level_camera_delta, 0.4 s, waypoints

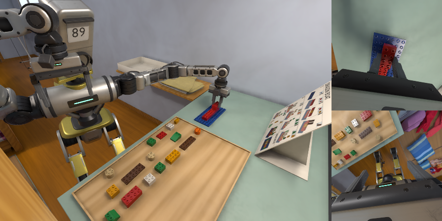R -291 244 435, 0 100 0, -83 0 -56, 110. L 315 514 842, 1 100 -1, 75 -1 -66, 30. Base. Camera 563, 1 56 83, 100 -1 0

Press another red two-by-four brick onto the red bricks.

R503499500500500500500 L501497500501500502471 B500500500
